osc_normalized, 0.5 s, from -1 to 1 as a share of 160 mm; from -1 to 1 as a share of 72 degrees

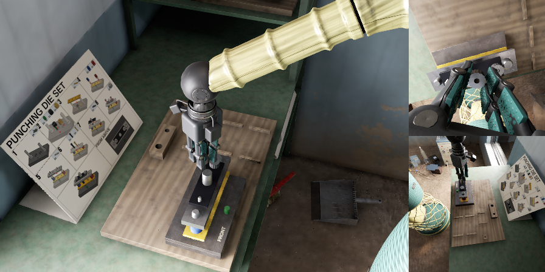R 644 -87 237, 1 -1 -100, -48 -88 0, 25. Camera 354 597 1080, 27 -64 -72, -93 -37 -1

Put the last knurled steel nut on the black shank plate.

[-0.123, 0.439, -0.182, -0.002, 0.003, 0.181, 0.76]
